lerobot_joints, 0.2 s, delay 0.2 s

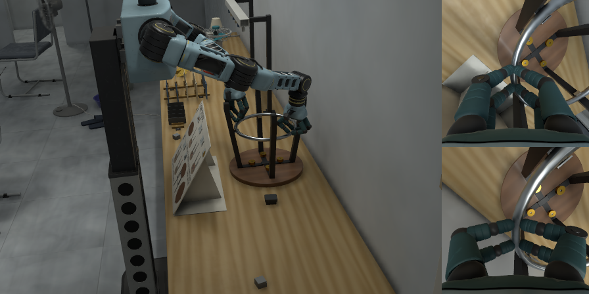R joints 63 3 -85 39 -104 72 76, 538 -50 177, -7 8 -99, -76 64 11, 6, tips 18 -9 106, 19 13 106, -19 12 108, -19 -8 106. L joints 42 44 -80 119 -137 76 34, 357 97 209, 15 -12 -98, 75 -64 19, 0, tips 18 4 131, 19 -8 132, -19 -7 131, -19 5 131. Torso joints 918. Base. Camera 62 -1725 1025, 10 88 -46, 99 -14 -5
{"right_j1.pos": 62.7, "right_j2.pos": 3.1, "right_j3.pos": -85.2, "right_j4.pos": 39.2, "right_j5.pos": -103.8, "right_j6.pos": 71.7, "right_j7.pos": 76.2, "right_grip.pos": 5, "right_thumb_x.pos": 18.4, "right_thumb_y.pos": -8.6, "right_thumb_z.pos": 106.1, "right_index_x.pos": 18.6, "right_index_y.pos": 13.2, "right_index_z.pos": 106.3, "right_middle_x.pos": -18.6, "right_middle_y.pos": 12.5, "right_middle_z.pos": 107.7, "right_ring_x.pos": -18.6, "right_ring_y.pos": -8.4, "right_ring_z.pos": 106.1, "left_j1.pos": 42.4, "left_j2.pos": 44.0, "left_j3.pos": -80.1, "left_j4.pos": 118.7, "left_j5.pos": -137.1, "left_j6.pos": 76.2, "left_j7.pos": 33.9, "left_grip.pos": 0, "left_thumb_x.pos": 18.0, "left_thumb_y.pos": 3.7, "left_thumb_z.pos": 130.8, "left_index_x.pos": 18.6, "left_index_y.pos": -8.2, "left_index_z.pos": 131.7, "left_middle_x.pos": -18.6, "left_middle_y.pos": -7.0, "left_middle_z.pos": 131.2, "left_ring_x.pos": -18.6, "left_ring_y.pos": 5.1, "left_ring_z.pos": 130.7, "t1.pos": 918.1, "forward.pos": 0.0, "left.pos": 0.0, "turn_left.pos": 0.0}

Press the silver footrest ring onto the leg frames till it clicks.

{"right_j1.pos": 62.8, "right_j2.pos": 3.5, "right_j3.pos": -85.6, "right_j4.pos": 40.4, "right_j5.pos": -104.3, "right_j6.pos": 72.4, "right_j7.pos": 77.8, "right_grip.pos": 6, "right_thumb_x.pos": 18.4, "right_thumb_y.pos": -10.7, "right_thumb_z.pos": 106.3, "right_index_x.pos": 18.6, "right_index_y.pos": 15.2, "right_index_z.pos": 106.5, "right_middle_x.pos": -18.6, "right_middle_y.pos": 14.6, "right_middle_z.pos": 107.7, "right_ring_x.pos": -18.6, "right_ring_y.pos": -10.4, "right_ring_z.pos": 106.2, "left_j1.pos": 42.6, "left_j2.pos": 43.9, "left_j3.pos": -79.9, "left_j4.pos": 118.5, "left_j5.pos": -136.4, "left_j6.pos": 76.7, "left_j7.pos": 33.8, "left_grip.pos": 3, "left_thumb_x.pos": 18.9, "left_thumb_y.pos": 12.4, "left_thumb_z.pos": 131.0, "left_index_x.pos": 18.6, "left_index_y.pos": -12.9, "left_index_z.pos": 130.6, "left_middle_x.pos": -18.6, "left_middle_y.pos": -12.6, "left_middle_z.pos": 130.7, "left_ring_x.pos": -18.6, "left_ring_y.pos": 12.4, "left_ring_z.pos": 130.8, "t1.pos": 917.9, "forward.pos": 0.1, "left.pos": 0.0, "turn_left.pos": 0.0}
